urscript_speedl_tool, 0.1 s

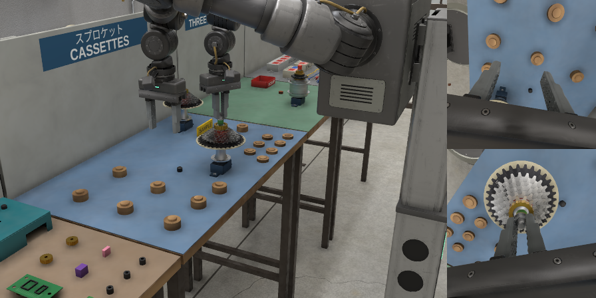R -11 467 1409, 0 100 0, -86 0 -51, 14. L -151 431 1206, 0 100 0, -89 0 46, 60. Base. Camera 648, 0 38 93, 100 0 0

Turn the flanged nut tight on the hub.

speedl(in_tool([0.000, 0.000, 0.000, -0.03, 0.01, 2.08]), a=5) # right
rq_move(254) # right
speedl(in_tool([0.000, 0.000, 0.000, 0.00, 0.00, 0.00]), a=5) # left
rq_move(115) # left
set_base([0.000, 0.000, 0.00])
